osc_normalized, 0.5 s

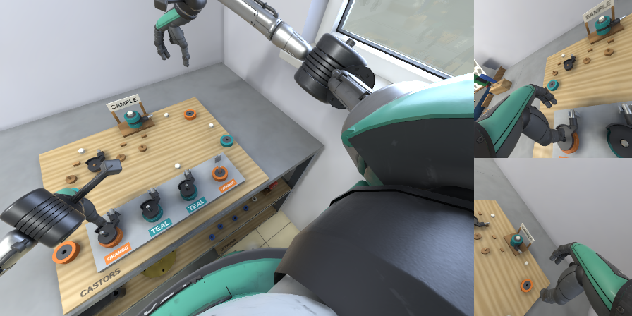R 659 -231 266, 0 0 -100, 91 42 1, 62, tips 15 8 124, 24 85 125, 6 85 126, -10 40 66, -22 39 60. L 401 135 102, 1 -1 -100, -91 -41 -1, 52, tips 15 -13 124, 24 -79 125, 6 -80 126, -10 -43 56, -22 -42 51. Base. Camera 95 -44 554, 45 -37 -81, -58 -82 5

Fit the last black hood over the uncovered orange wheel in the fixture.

[0.000, 0.000, 0.000, 0.000, 0.000, 0.000, -0.30, 0.000, 0.000, 0.000, 0.000, 0.000, 0.000, 0.000, 0.000, 0.000, 0.000, 0.000, 0.000, 0.000, 0.000, 0.000, 0.744, -0.042, -0.010, -0.002, 0.005, -0.097, -0.28, 0.000, 0.007, 0.000, 0.000, -0.010, 0.000, 0.000, -0.010, 0.000, 0.001, 0.015, 0.049, 0.001, 0.014, 0.046, 0.000, 0.000, 0.000]
